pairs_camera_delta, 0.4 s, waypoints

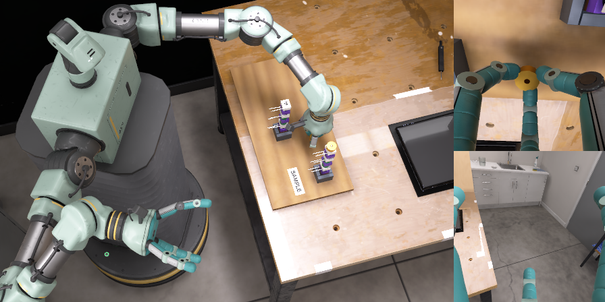R -61 187 1220, 98 20 -4, -21 98 -6, 142, tips 0 -82 147, 71 41 147, -71 41 147. L 271 -47 1866, 2 41 91, -75 -60 29, 19, tips 0 17 145, 18 -10 146, -14 -7 145. Camera 1749, -2 -41 -91

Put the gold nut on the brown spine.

R: position x=-1 y=+0 z=-1 rotation rx=+0.0 ry=+0.1 rz=+0.2 | L: position x=-22 y=-54 z=-96 rotation rx=+0.4 ry=-22.6 rz=-48.4 grip=-15 thumb thumb_x=+0 thumb_y=-19 thumb_z=-10 index index_x=-29 index_y=+17 index_z=-20 middle middle_x=+27 middle_y=+7 middle_z=-16
